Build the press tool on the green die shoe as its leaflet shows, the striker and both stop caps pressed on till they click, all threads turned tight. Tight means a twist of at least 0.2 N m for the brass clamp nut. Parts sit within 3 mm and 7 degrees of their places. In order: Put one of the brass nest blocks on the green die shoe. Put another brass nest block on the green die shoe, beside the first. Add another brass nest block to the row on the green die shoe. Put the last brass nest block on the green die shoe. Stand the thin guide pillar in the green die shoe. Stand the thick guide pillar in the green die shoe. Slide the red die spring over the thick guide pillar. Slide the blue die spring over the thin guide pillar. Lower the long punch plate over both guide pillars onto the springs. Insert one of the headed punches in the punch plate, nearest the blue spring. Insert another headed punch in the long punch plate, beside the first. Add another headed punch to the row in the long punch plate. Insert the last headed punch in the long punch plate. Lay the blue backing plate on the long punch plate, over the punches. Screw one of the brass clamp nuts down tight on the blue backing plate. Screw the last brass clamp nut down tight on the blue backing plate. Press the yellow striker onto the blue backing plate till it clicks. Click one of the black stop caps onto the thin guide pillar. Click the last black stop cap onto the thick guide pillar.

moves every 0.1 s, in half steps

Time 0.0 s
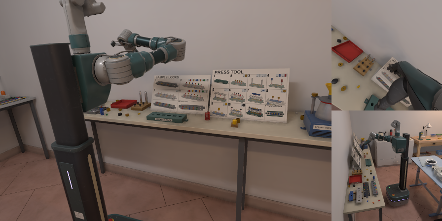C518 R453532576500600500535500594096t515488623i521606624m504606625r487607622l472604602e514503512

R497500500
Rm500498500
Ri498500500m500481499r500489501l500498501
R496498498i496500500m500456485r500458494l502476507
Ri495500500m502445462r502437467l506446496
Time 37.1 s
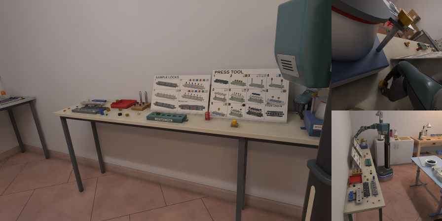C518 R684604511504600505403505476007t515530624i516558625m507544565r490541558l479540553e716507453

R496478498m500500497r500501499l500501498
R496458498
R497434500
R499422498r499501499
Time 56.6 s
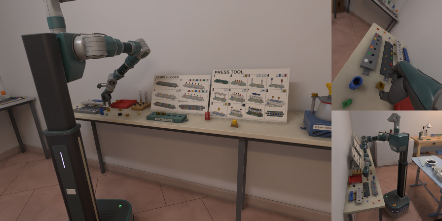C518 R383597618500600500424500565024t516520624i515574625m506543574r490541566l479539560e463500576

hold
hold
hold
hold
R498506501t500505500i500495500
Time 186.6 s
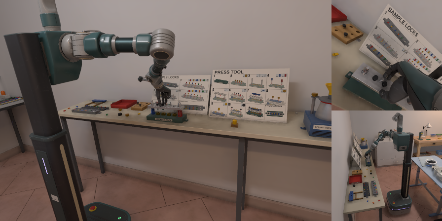C518 R490584554498600502543499590035t515522625i524572626m506572626r490540562l478540555e499496460

Rr500500504l501499504
Rr500500502l500500502
hold
Rr500500501
R497496500
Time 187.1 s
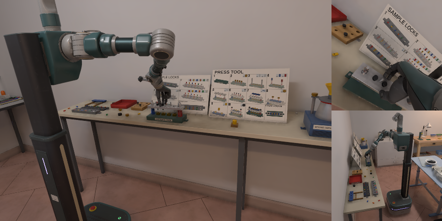C518 R490584554498600502543499590036t515521625i524572626m506572625r490540566l478539559e499496460

R497480500
R496462501
R485442517
R468428537e507484522
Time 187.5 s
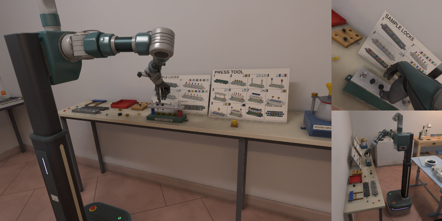C518 R489575556498600503543498590036t515521625i524572626m506572625r490540566l478539559e499495458

R444434569e513482566
R427450592499500498500e514484606
R416474606e507488636
R412488609499500498500
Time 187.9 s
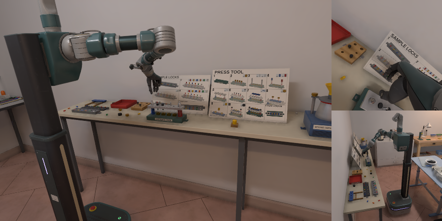C518 R475567575499600502543499590036t515521625i524572626m506572625r490540566l478539559e501492478

R412504609499498498500
R413514606
R416530604
R418542600
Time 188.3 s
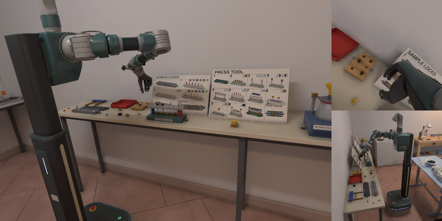C518 R458571596499600500542500591036t515521625i524572626m506572625r490540566l478539559e495494507

R426558588499500498500e446536610
R440566572e444538594
R460570549
R475566527
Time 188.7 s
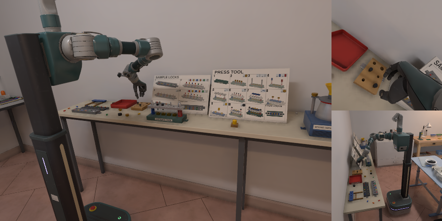C518 R447584610500600499542501591036t515521625i524572626m506572625r490540566l478539559e485501526

R490554510
R496538501
R499520498
R499508498
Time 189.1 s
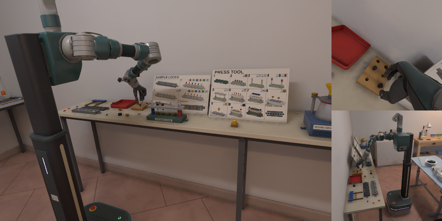C518 R446591611500600500542500591036t515521625i524572626m506572625r490540566l478539559e482506528

hold
hold
hold
R499506498t500506500i500495500m500496500
R498514497i500494500m500495500
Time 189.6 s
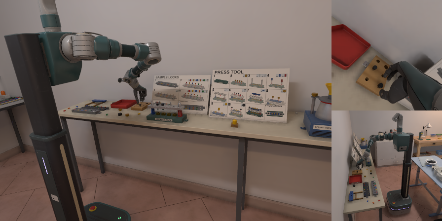C518 R447592611500600500542500591031t515524625i524570626m506570625r490540566l478539559e482507528

R498524497t500506500i500494500
R499526498t500506500i500494500m500495500
R499522498t500505500i500494500m500495500
R499516498t500505500i500494500m500495500
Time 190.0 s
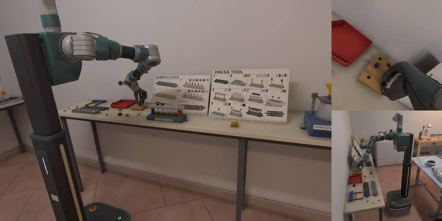C518 R447597610500600500542500591017t515531625i524562626m506564625r490540566l478539559e481510528

Rt500505500i500494500m500495500
Rt500505500i500494500m500495500
Ri500494500m500495500
Rt500500499i500499499m500495500
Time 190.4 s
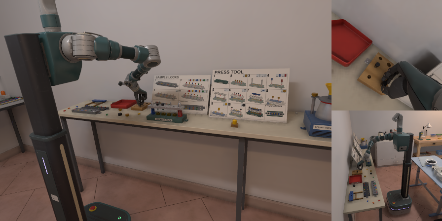C518 R447597610500600500542500591010t515533625i525558627m506558625r490540566l478539559e481510529

R497500500m500495500
Rt501506499i499495499m500500499
Rt501512498i499493499m500499499r500500499l501500499
Rt501515496i498492498m500498498r500500497l501500497
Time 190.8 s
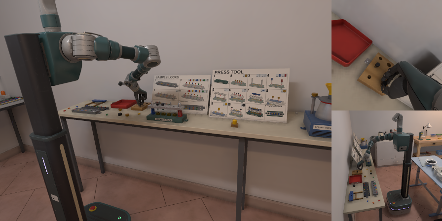C518 R447598611500600500542500591008t515534625i525557627m506557625r490540566l479539559e481510529

Rt501513496i498492497m500496498
Ri498491497r500500497
Rt502511497r500500497l500500498
R499490498l501500498
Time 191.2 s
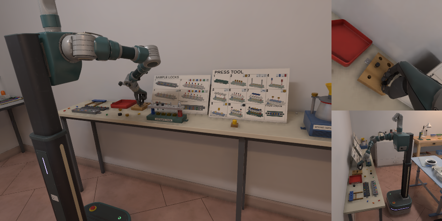C518 R447598611500600500542500591007t514535625i525557626m506557625r490540562l479539556e481510529

R499474498r500500497l501501498
R499454498r500500497l500501498
R499438496
R514428479t503512496r500501497l500500498
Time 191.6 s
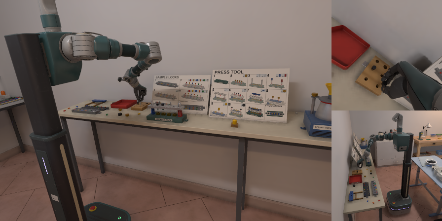C518 R447590610500600500542500591007t514535625i525557626m506557625r490540559l479540553e483506527

R537418456
R560420430l500501498
R572430413t504514496i497491497m499495498r499501499
R579444403t504515495i497490496
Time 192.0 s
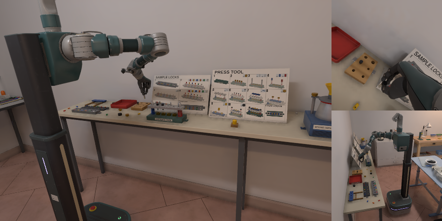C518 R460573596500600501542499591007t514535625i524557626m506557625r490541557l478541551e493496512

R582456400i497489496m500494497r499501499e544468372
R585466398m500495498r500502499
R587474397
R587482394
